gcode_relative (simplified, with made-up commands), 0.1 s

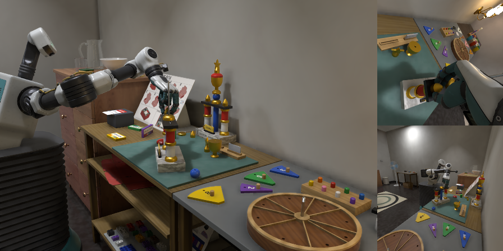R 429 -591 918, -16 -3 -99, 24 -97 -1, 16, tips 15 30 124, 24 63 125, 6 60 125, -10 40 65, -21 39 59. Base. Camera -404 -1550 1210, 68 69 -27, 71 -70 0

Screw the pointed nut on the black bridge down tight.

G91 G1 X0.0 Y0.0 Z0.0 A0.0 B0.0 C0.0 S0.1
M100 (ring) 0.0 0.5 -1.1
M100 (little) 0.5 0.1 -1.1
